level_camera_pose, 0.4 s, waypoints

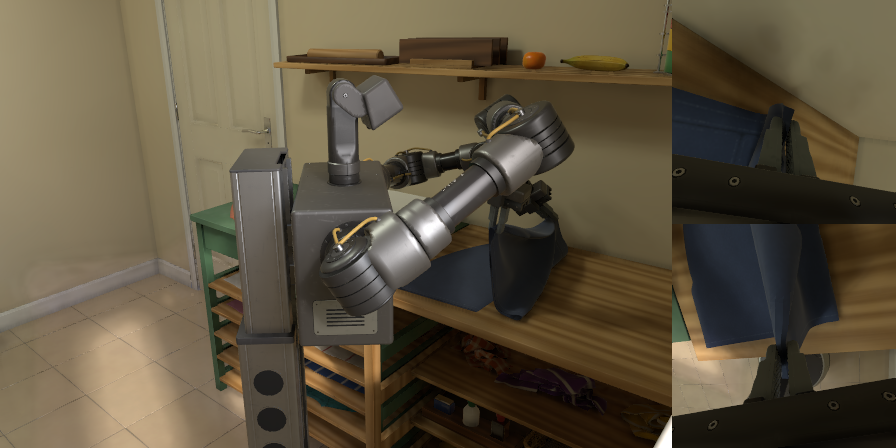R 361 482 1291, -4 97 24, 77 18 -61, 10. L 616 584 1626, 74 67 10, 62 -61 -49, 7. Base. Camera 704, -1 34 94, 100 4 0
R590621573496597524577518439010 L654646657574567510562439451007 B500500500

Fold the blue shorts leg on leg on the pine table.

R592620567498597524574518435006 L660646648574567507560439448007 B500500530
